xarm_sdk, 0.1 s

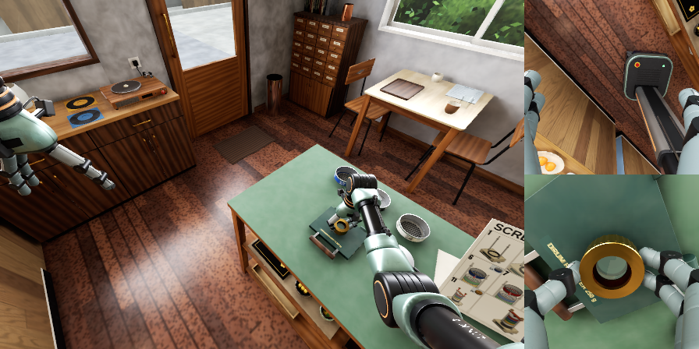R 561 -306 45, -1 0 -100, 23 -97 0, 49, tips 0 -34 145, 12 33 146, -12 32 146. L 410 362 472, 0 0 -100, 0 -100 0, 126, tips 0 75 145, 12 -74 147, -12 -74 147. Base. Camera 131 0 783, 69 -1 -72, -2 -100 0
right.set_servo_cartesian([561.0, -306.0, 45.4, -180.0, 0.5, 13.5])
right.set_gripper_position(328)
right.move_thumb(0.0, -33.8, 145.2)
right.move_index(11.5, 32.5, 145.8)
right.move_middle(-11.5, 31.6, 146.0)
left.set_servo_cartesian([409.6, 362.3, 472.0, 179.9, 0.1, 0.0])
left.set_gripper_position(850)
left.move_thumb(0.0, 75.1, 145.4)
left.move_index(11.5, -74.1, 146.5)
left.move_middle(-11.5, -74.1, 146.5)
base.move(0.0, 0.0, 0.0)

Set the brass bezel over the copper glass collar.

right.set_servo_cartesian([564.1, -305.6, 44.5, -180.0, 0.0, -14.4])
right.set_gripper_position(230)
right.move_thumb(0.0, -4.0, 135.3)
right.move_index(11.5, 10.9, 140.4)
right.move_middle(-11.5, 10.7, 140.6)
left.set_servo_cartesian([410.8, 362.0, 471.8, 179.8, 0.2, 0.0])
base.move(0.1, 0.0, 0.0)
